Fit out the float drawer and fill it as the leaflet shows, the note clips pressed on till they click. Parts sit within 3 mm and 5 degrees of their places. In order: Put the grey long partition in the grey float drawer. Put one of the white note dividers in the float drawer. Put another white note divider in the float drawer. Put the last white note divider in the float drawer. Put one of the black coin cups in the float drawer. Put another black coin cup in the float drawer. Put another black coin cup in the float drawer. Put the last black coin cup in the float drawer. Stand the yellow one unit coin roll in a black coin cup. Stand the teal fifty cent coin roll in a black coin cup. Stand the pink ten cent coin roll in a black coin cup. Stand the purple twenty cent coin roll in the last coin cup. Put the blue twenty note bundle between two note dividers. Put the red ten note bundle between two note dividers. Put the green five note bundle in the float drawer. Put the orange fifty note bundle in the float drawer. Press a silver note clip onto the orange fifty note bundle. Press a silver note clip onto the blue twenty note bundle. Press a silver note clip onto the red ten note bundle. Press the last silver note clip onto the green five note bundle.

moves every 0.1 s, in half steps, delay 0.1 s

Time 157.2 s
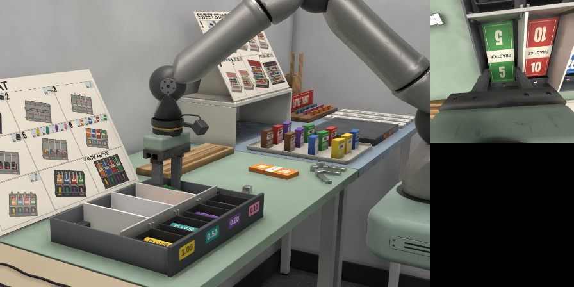C513 R477600554500600500449500414055e552492560

hold
hold
hold
R501500502500500500497
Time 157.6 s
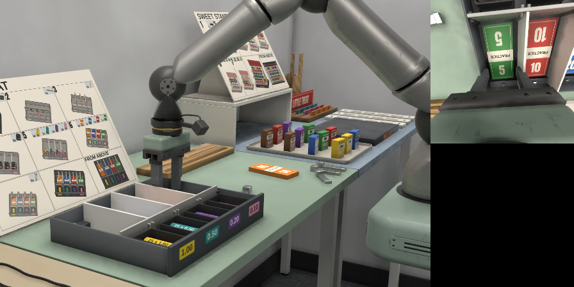C513 R477601554500600500450500413060e552492560

hold
hold
hold
R500500500500500500493
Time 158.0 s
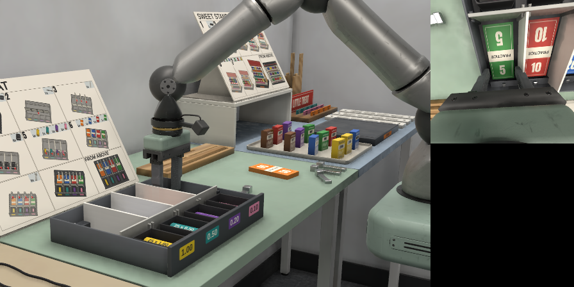C513 R477601554500600500450500414057e552492560

hold
hold
hold
R499486498
R500472500
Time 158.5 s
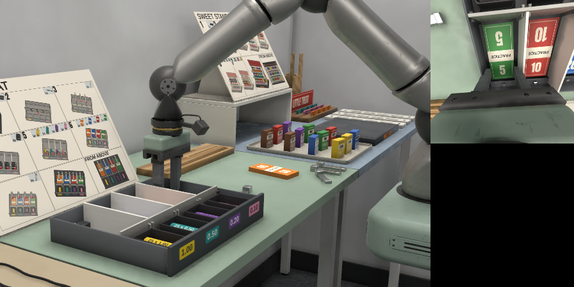C513 R477601554500600500450500414050e552492560

R500464500
R504462505
R523464529499502498500
R546470558498504496500
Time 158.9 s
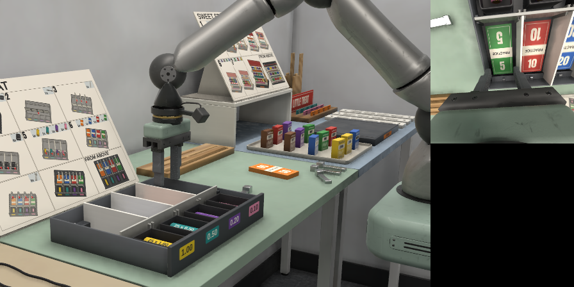C513 R477593554500600500450500414050e555489560

R559480576497506495500
R565488580497506495500
R565494584496504495500
R567496583496504495500
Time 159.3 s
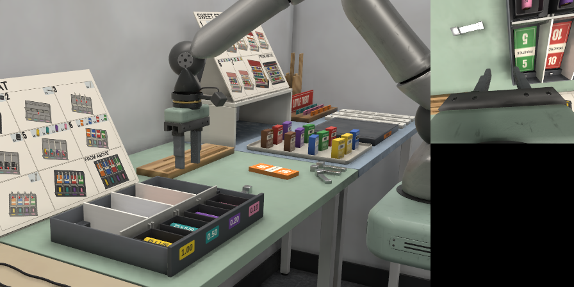C513 R489588569503600498446500416050e564482566

R567500583497506495500
R566500581498506496518
R565500584498504496500
R566500586497504495500
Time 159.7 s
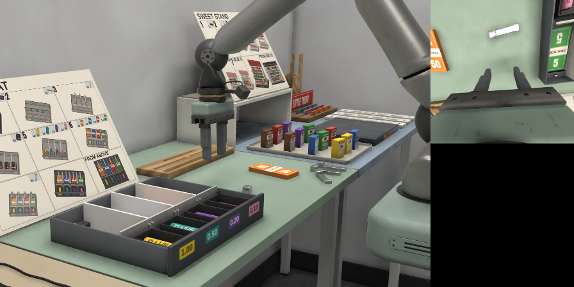C513 R504588588505600495443499418050e573478573

R565500584497506495500
R566502581497506495500
R566506581497504495500
R564512582497504495500e521504539
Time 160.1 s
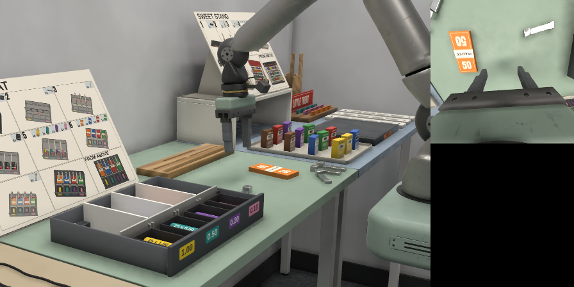C513 R519588607509599493440500420068e579476579

R559518576498504496500
R552526566498504496500
R534528543
R518526523499502498500
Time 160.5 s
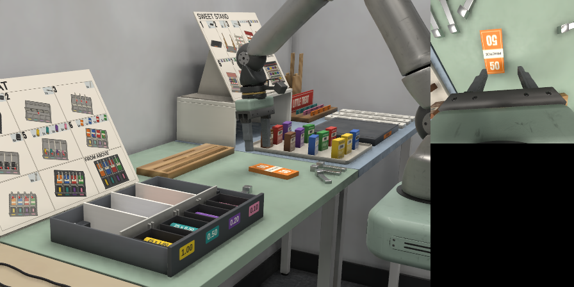C513 R532592624511599491438500422068e582478588

R508516507
hold
R500500500
hold
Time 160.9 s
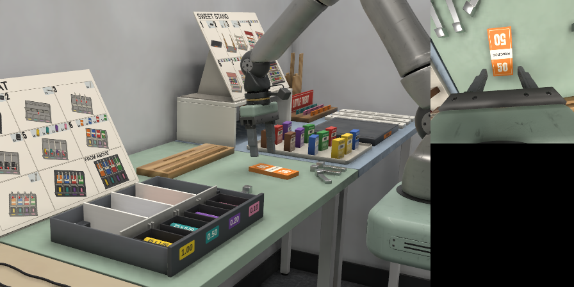C513 R534596627512599490437500422068e582479590

R500504500
R500520500
R498538501
R498540501
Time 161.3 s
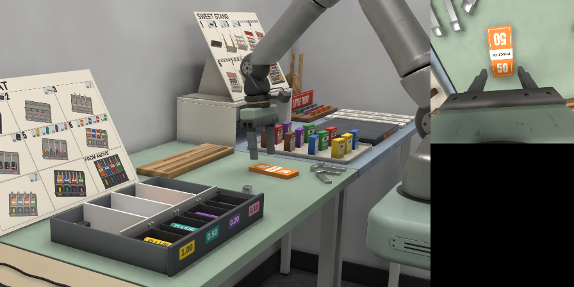C513 R534599627512599490437500422068e581480591

R500534500
R502522499
R499510498
hold
